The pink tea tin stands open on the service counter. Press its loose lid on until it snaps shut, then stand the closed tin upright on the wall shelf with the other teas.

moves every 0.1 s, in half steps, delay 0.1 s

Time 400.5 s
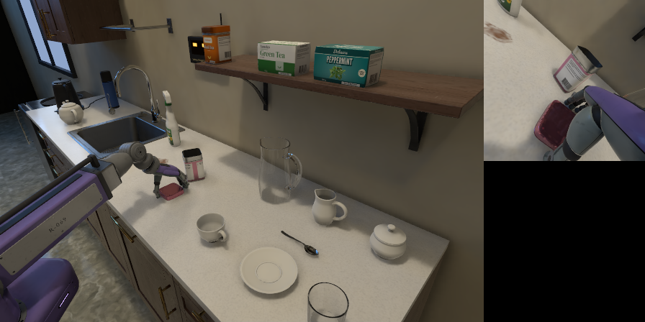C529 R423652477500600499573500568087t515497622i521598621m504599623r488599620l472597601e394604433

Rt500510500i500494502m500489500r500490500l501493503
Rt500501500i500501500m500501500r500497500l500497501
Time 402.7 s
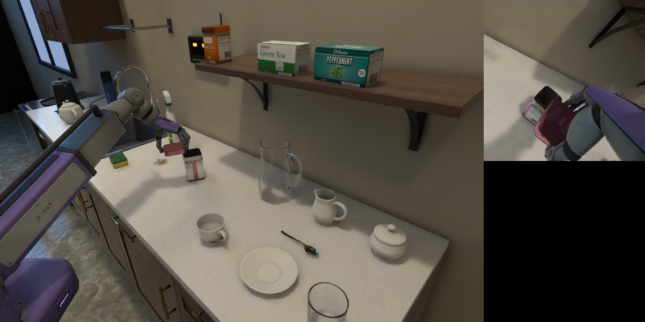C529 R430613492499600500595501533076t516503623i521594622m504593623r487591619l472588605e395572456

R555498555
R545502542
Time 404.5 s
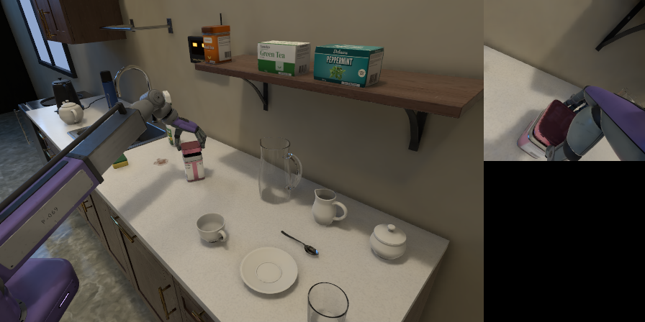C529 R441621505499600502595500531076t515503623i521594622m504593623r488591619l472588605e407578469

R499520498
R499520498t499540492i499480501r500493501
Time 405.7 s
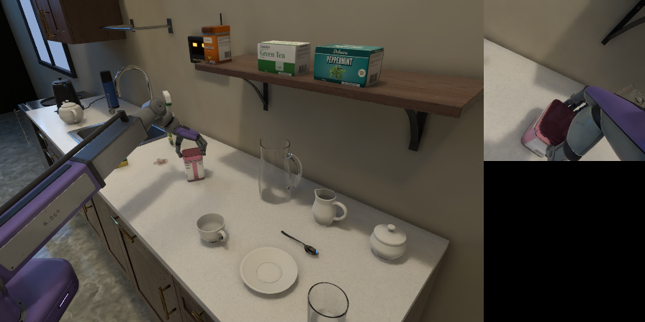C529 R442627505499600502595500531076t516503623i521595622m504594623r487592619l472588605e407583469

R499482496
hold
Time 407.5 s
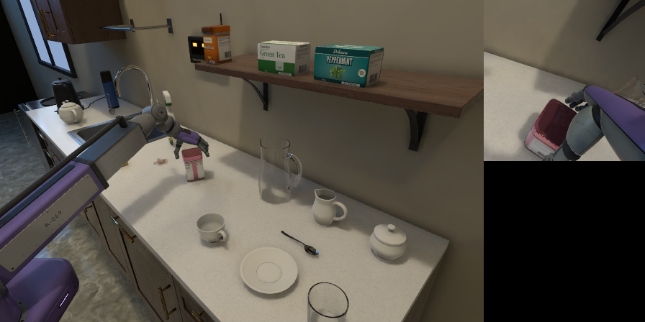C529 R442628503493598521595500531093t515490622i521604619m504605623r487605620l472601599e409585461

R509510477547500517500
R507514478546500515500
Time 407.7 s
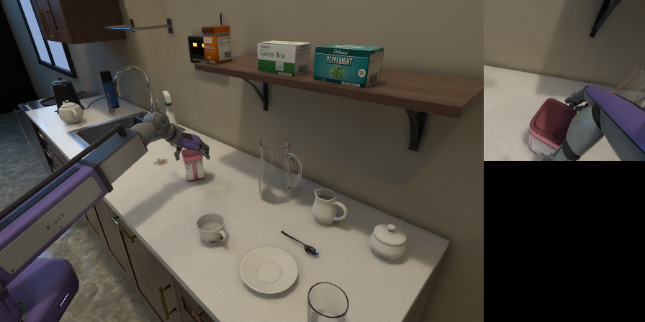C529 R443629501486590541595500531093t515490621i521604619m504605623r487605620l472602598e412591447

R505520482549500516500
R503526486549500516500
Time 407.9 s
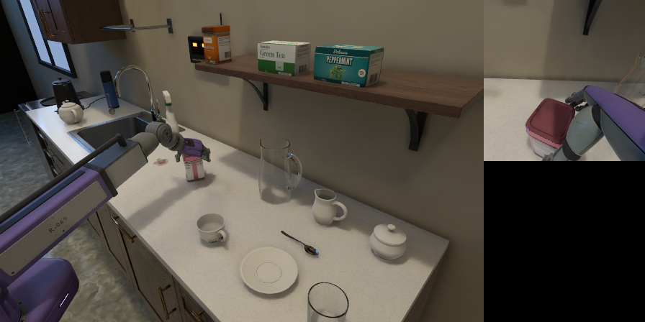C529 R443631500482581555595500532093t515490621i521604619m504605623r487605620l472602598e413597440

R502532489547500517500t500501500i500499500r500501499
R501536494543500515500
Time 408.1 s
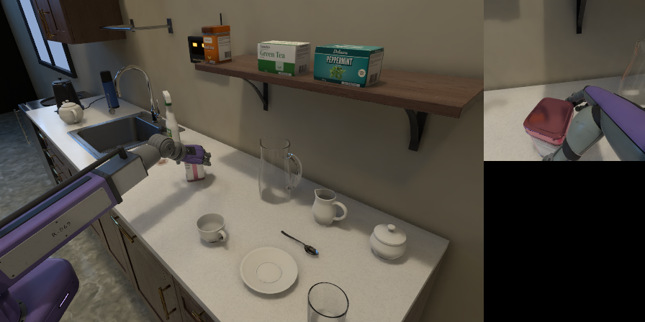C529 R443634500477569568595500532093t515490621i521603619m504605623r487605620l472602598e415605434

R500540500539502512500t500504500m500498500r500499500l500499501
R497538507528502510500t500507500i500496501m500495500r500495500l500497502
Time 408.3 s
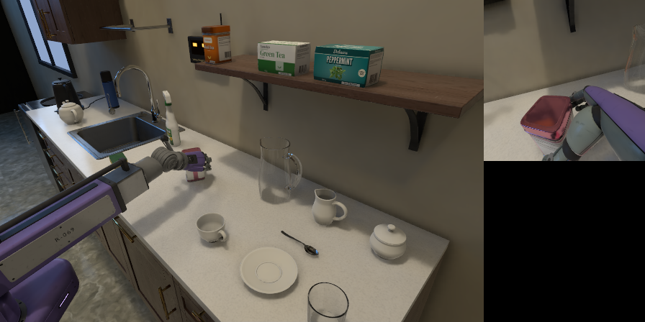C529 R443637500475561575595500532093t515491622i521603619m504605623r487606619l472602598e415609432

R496530508519500507500t500509500i500493502m500492500r500491500l500494503
R496516505509500503500t500510500i500491503m500490500r500490500l500493504
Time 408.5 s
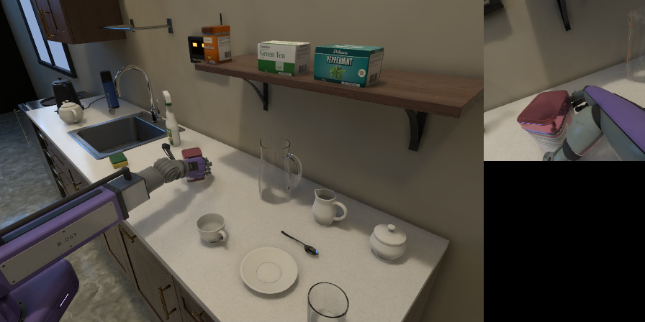C529 R443641501473553581595500531091t515495622i521601620m504602623r487602620l472600600e415616430

Rt500511500i500491502m500489500r500489500l500492504
Rt500511500i500491502m500489500r500489500l500493503
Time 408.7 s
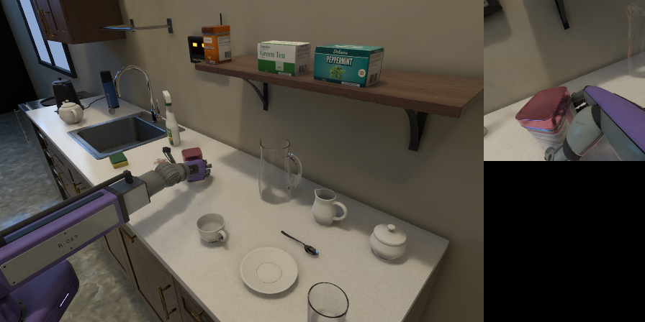C529 R443642502473550582595500531079t515501622i521595621m504595623r487596619l472595602e415619430

Rt500507500i500490501m500494500r500490500l501493503
Rt500499500i500493501m501500500r500496500l501496501
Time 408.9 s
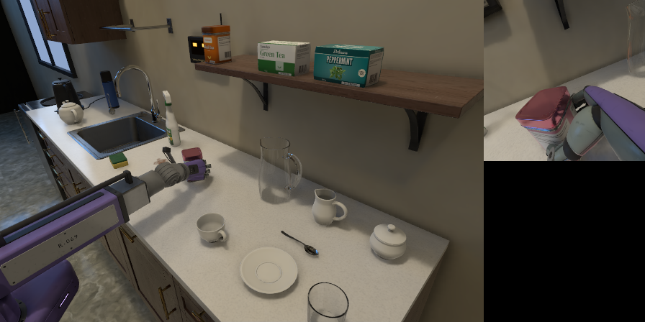C529 R443642502473550582595500531071t515505622i521592622m504590623r487588620l472590604e415620430

Rt501514500i500488501m500497500l500495502
Rt501530497i499482501m500493500r501497500
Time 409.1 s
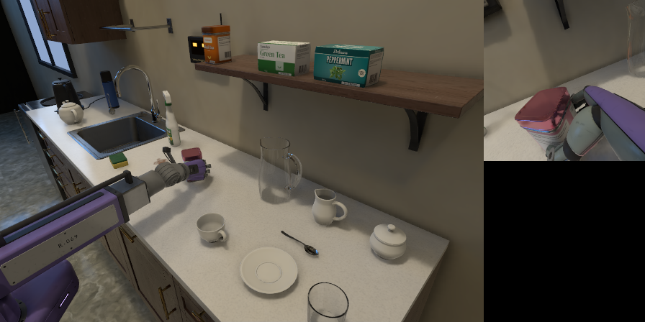C529 R443642502473550582595500531071t515503622i521589622m504589623r487586620l473587605e415619430

Rt502541493i499477500m500489499r501495500
Rm500491499
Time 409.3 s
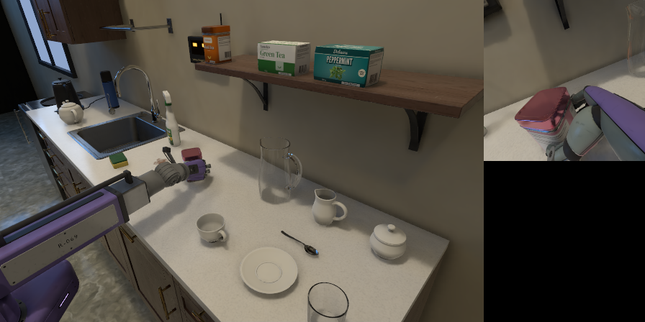C529 R443642502473550582595500531069t515505622i521589623m504588623r488586620l472584606e415619430

Rt502541491i500475499m500489499r500495500l500498501
hold
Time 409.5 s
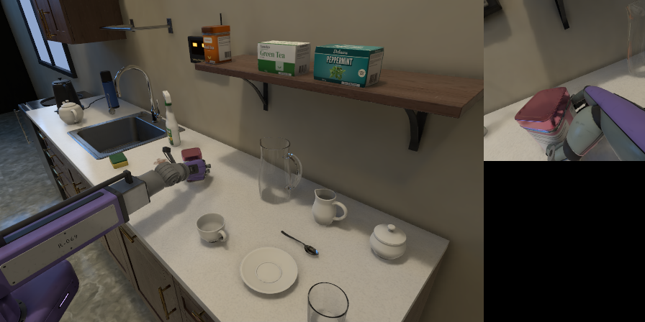C529 R443642502473550582595500531068t515505622i521588623m504588623r488586620l472584606e415619430

hold
R500500500
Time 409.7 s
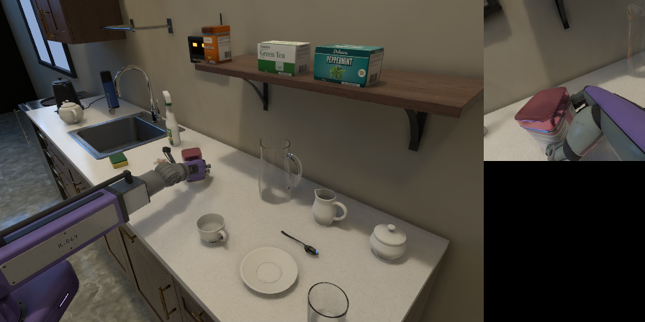C529 R443642502473550582595500531068t516505623i521588623m504588623r487585620l472583606e415619430

R498500501t502539491
Rt501537492i500477499m501490499
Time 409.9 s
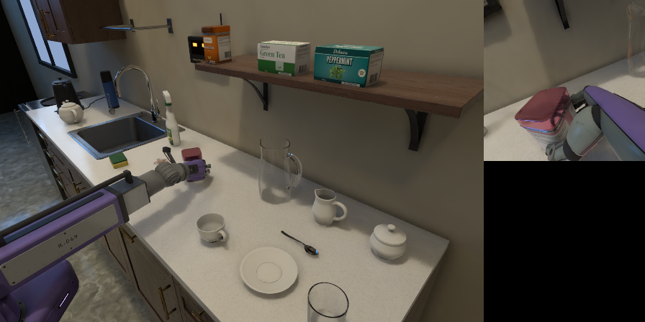C529 R443642502473550582595500531068t516505623i521588623m504588623r487585620l472582606e415619430

Rt501535493i500478500m501491499
Rt500533494i499479500r500496500
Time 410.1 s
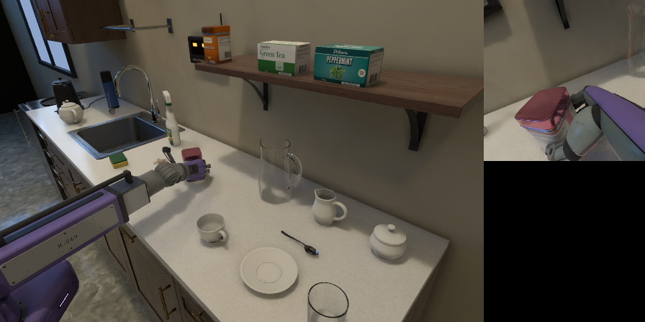C529 R442642502473550582595500531068t516505623i521588623m504588623r487586620l472582606e415620430

Rt499531494i499480500m500492499
R499488498t499529495i499481500
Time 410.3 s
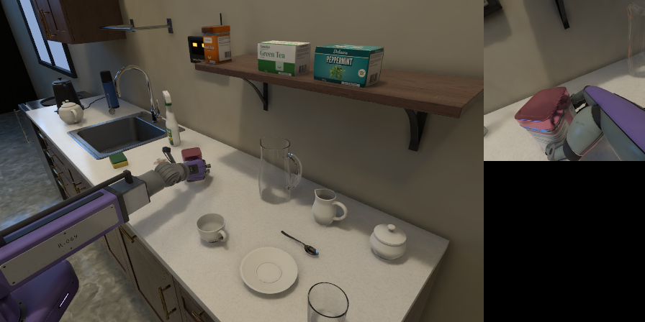C529 R442642502473550582595500531068t516505623i521589623m504588623r487586620l472582606e415619430

R499468498
R501444497r500496500
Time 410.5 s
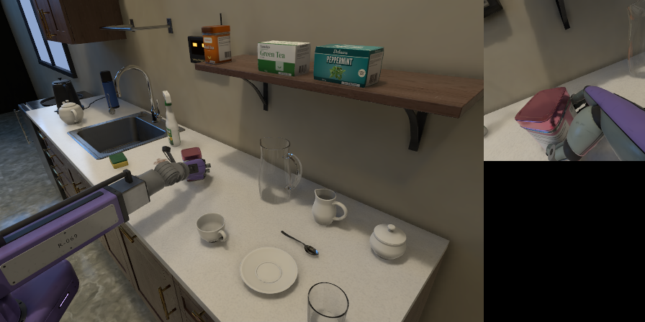C529 R442639502473550582595500531068t514505623i521588623m504588623r487586620l472582606e415617430

R502426492502504499500
R502414484502510499500t502530495
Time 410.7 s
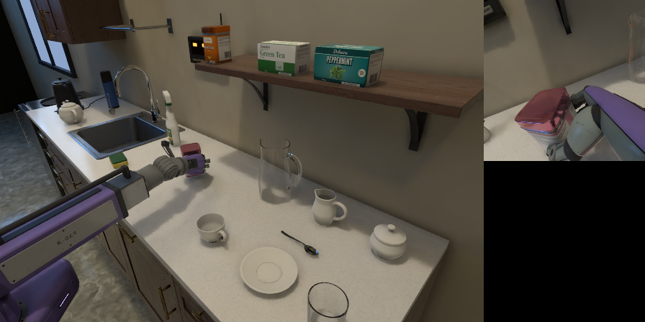C529 R442634502473550582595500531068t514505623i521588623m504588623r487586620l472582606e415615430

R502402477500516500500t503531494i500480500
R504396473500520500500
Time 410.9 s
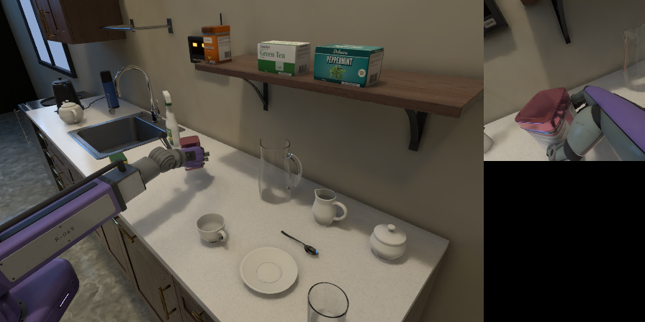C529 R443625500477550583596500527068t514505623i521588623m504588623r487586620l472582606e414608429

R506394472503522501500t503532494
R507392471503522501500
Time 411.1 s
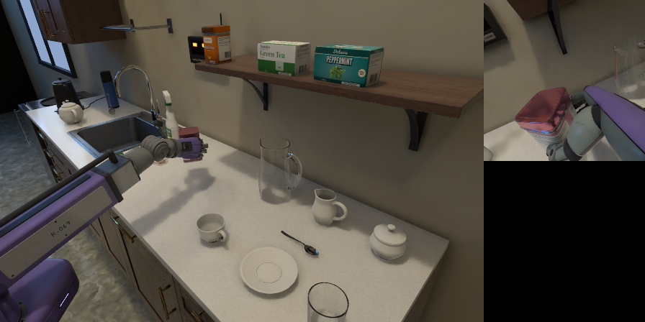C529 R444614498484551585598500519068t514505623i521588623m504588623r487586620l472582606e411599428

R508392468502524499500
R510392465500526500500
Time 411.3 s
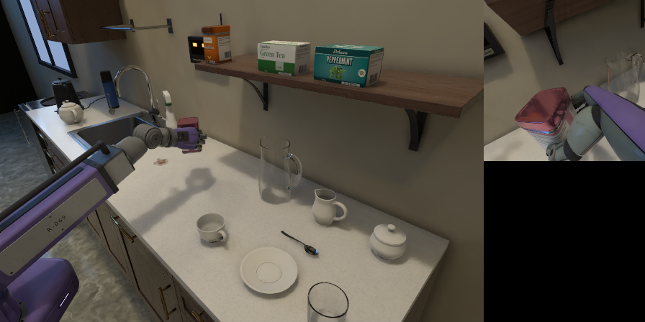C529 R445603494490550586599500511068t514505623i521588623m504588623r487586620l472582606e409590427

R512396463500526500500
R516396458502528499500
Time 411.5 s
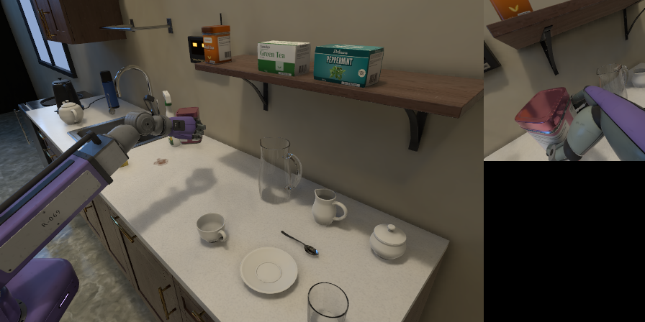C529 R447590490501551586600500499068t514505623i521588623m504588623r487586620l472582606e405577425

R517400457502530499500
R519402456502530499500
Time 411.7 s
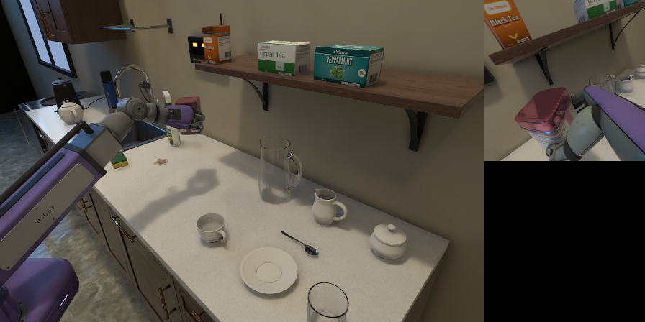C529 R448582486508550586600500491068t514505623i521588623m504588623r487586620l472582606e404572425

R521402455502532499500
R521400452500532500500
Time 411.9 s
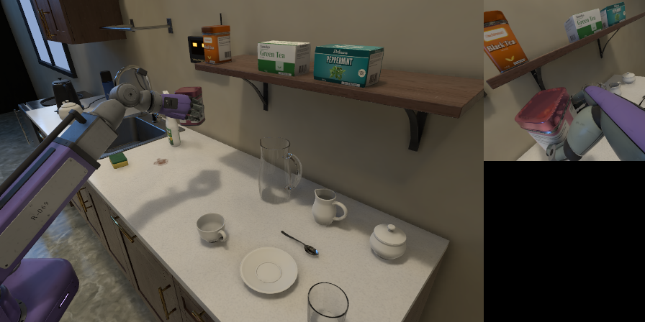C529 R451569480520550584597500477068t514505623i521588623m504588623r487586620l472582606e402560424

R520402454500532500500
R522402454502532499500
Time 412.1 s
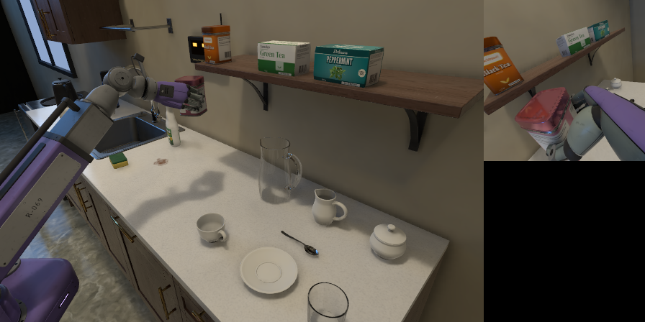C529 R454559475530551581594500466068t514505623i521588623m504588623r487586620l472582606e401551424

R525404457502532499500
R531402463500532500500
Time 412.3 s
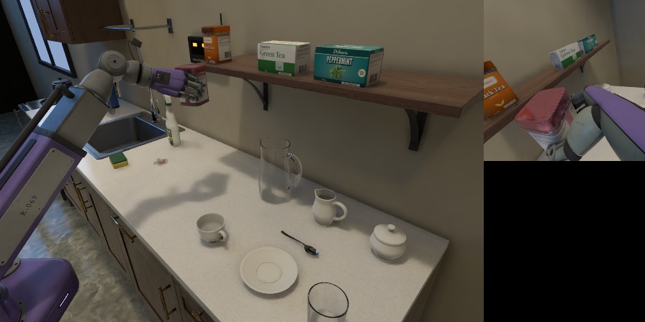C529 R456549471539550577589500455068t514505623i521588623m504588623r487586620l472582606e401542425

R537402469500532500500
R546406482500528500500
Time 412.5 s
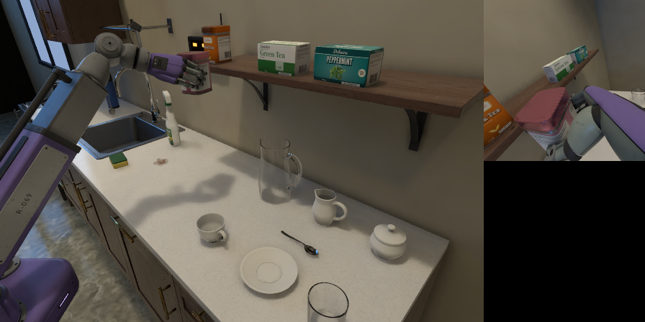C529 R459541468545550574585500447068t514505623i521588623m504588623r487586620l472582606e401537426

R557412499500526500500
R567426518502522499500
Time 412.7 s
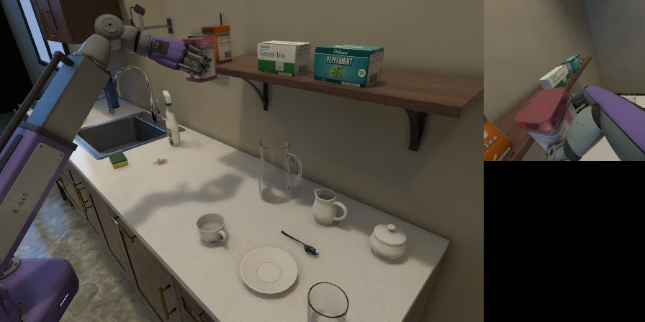C529 R466530466554551567578500437068t514505623i521588623m504588623r487586620l472582606e406524432

R572444534501514497500t504533494
R574464547499508498500
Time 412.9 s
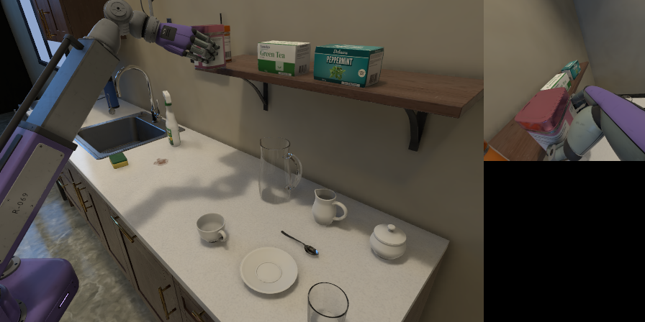C529 R474524470558550564574500433068t515505623i521588623m504588623r487586620l472582606e413518439

R571480556500502500500
R565492562502498499500
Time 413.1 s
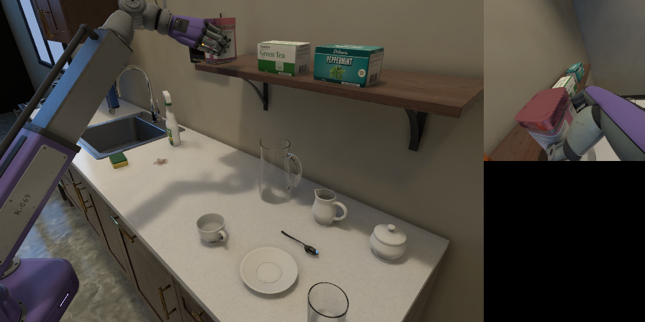C529 R480522474559551563573500432068t515505623i521588623m504588623r487586620l472582606e416516442

R561502563502494499500
R549506556502492499500
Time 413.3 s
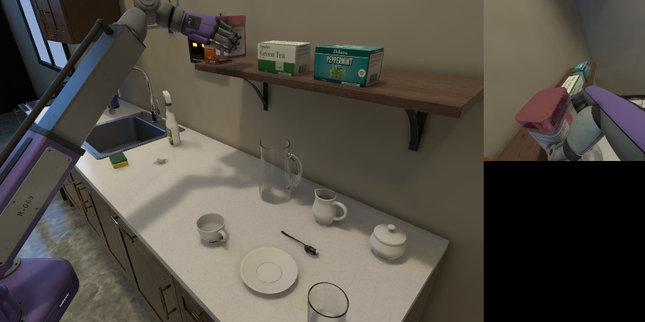C529 R487521481558551564574500433068t515505623i521588623m504588623r487586620l472582606e423514448

R533506538
R516502521502496499500
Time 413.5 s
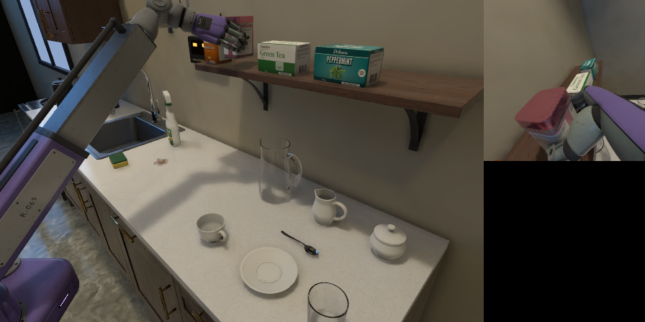C529 R493523488556551565576500435068t516505623i521588623m504588623r487586620l472582606e430515455

Rt502532494
hold
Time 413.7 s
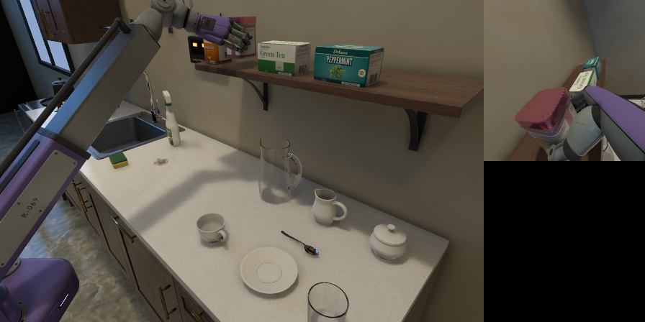C529 R494523489556550566576500435068t515505623i521588623m504588623r487586620l472582606e431515455

R498498497
hold
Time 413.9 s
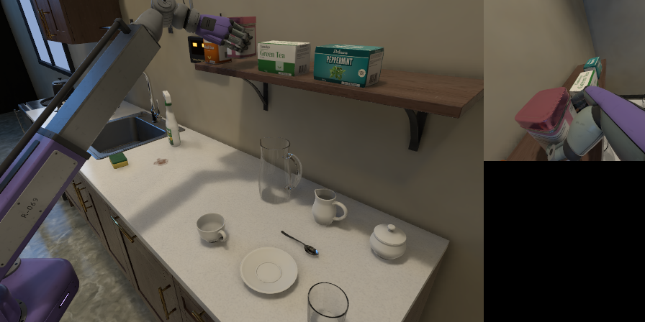C529 R494523489556550566576500435068t515505623i521588623m504588623r487586620l472582606e431515455

hold
hold
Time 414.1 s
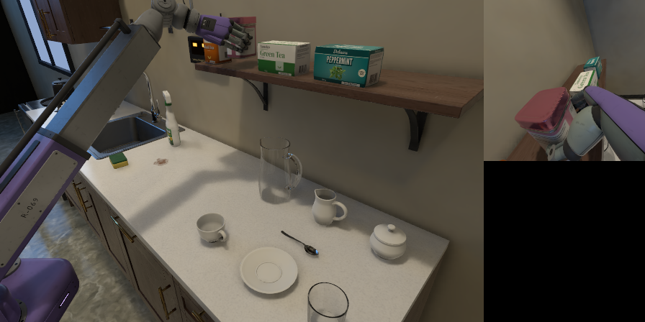C529 R494523489556550566576500435068t515505623i521588623m504588623r487586620l472582606e431515455

hold
hold
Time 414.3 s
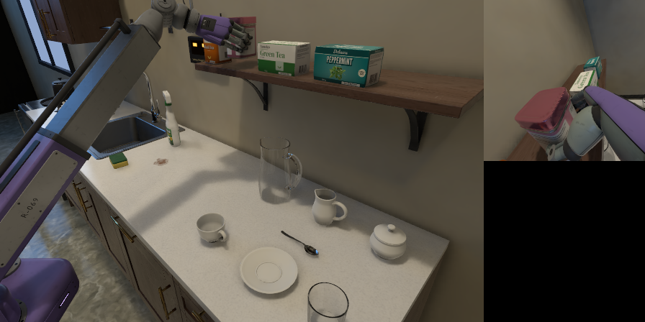C529 R494523489556550566576500436068t515505623i521588623m504588623r487586620l472582606e431515455

R498496494
hold
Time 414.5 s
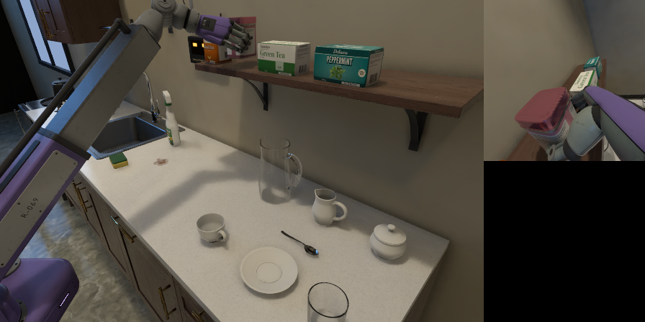C529 R494523489556550566576500436068t515505623i521588623m504588623r487586620l472582606e431515455

hold
hold
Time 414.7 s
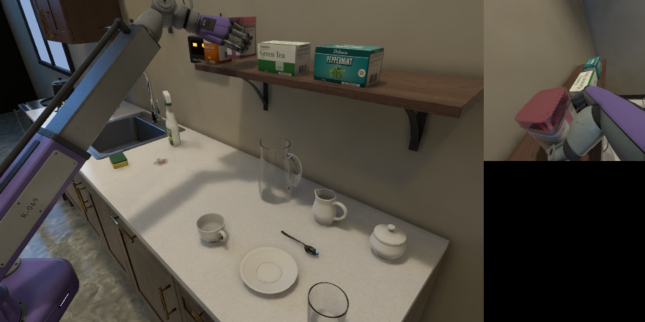C529 R494523489556550566576500436068t515505623i521588623m504588623r487586620l472582606e431515455

R498510494
R498522489502500499500
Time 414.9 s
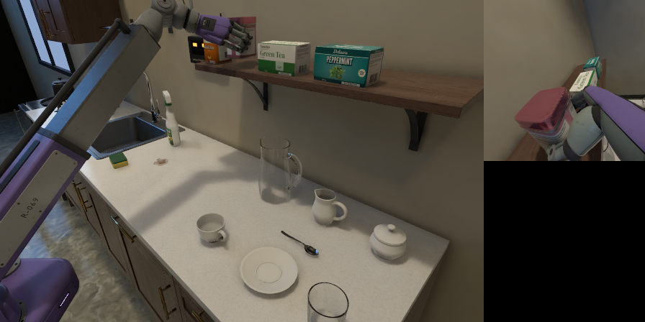C529 R494524489556550566576500436068t515505623i521588623m504588623r487586620l472582606e431516455

R499524491
R500520493
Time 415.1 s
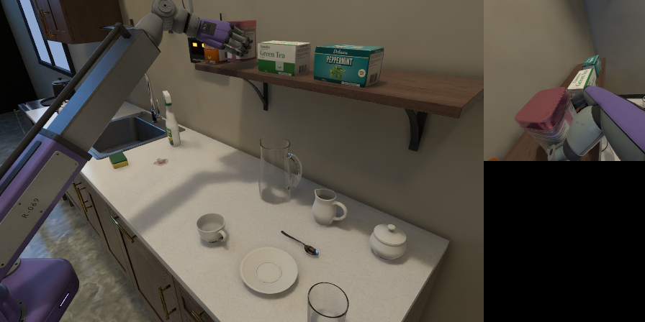C529 R494527488556549567576500436068t515505623i521588623m504588623r487586620l472582606e431519454

R499516496
R498512497
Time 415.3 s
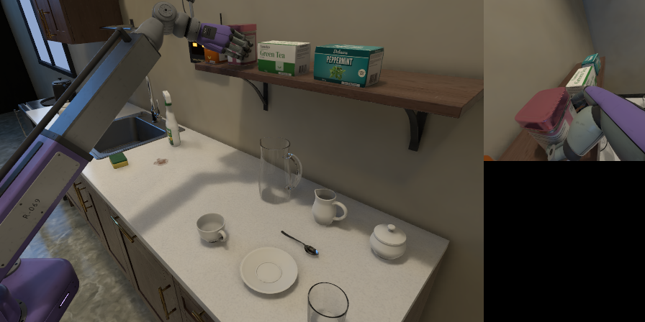C529 R494529488556549567576500436068t515505623i521588623m504588623r487586620l472582606e431521453

R498506497t501532494
hold
